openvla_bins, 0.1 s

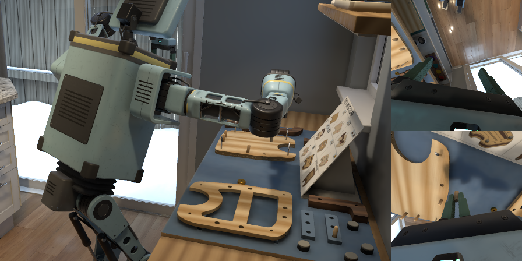R 293 8 1540, -6 94 32, 28 33 -90, 10. L -149 -298 1827, -5 94 33, -73 -26 63, 110. Base. Camera 638, 5 -94 -33

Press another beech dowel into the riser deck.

126 134 143 128 128 128 1 128 128 128 128 128 128 255 128 128 128
